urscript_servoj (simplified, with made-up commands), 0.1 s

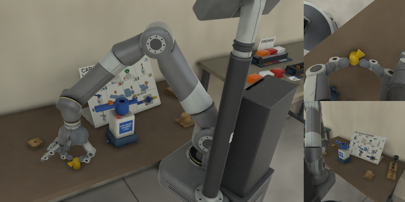R joints -28 29 9 109 -20 50 -9, 475 302 39, 0 0 -100, 80 60 0, 26, tips 0 -26 158, 30 125 157, 0 23 161, -30 124 157. Torso joints 630. Base. Camera -362 815 911, 56 -64 -52, -73 -69 6
servoj([-0.4948, 0.4986, 0.1643, 1.9004, -0.3469, 0.8806, -0.1553])
rq_move(211)
set_thumb([0.000, -0.026, 0.158])
set_index([0.030, 0.125, 0.157])
set_middle([0.000, 0.023, 0.161])
set_ring([-0.030, 0.124, 0.157])
set_torso([0.630])
set_base([0.000, 0.000, 0.0000])

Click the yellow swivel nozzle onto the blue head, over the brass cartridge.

rq_move(224)
set_thumb([0.000, -0.025, 0.158])
set_middle([0.000, 0.017, 0.161])
set_base([0.000, 0.000, 0.0001])
